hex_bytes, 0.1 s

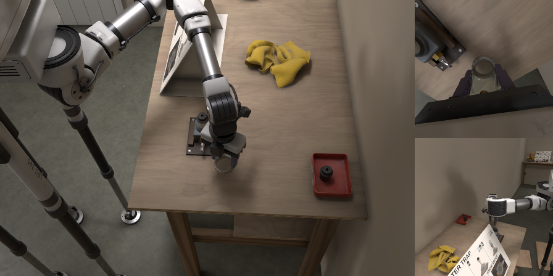R -18 1006 624, -1 100 0, 86 1 -50, 51. Base. Camera 1880, -5 82 57, 100 7 0

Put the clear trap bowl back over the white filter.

8077F56F27FE80070A9FD800800800
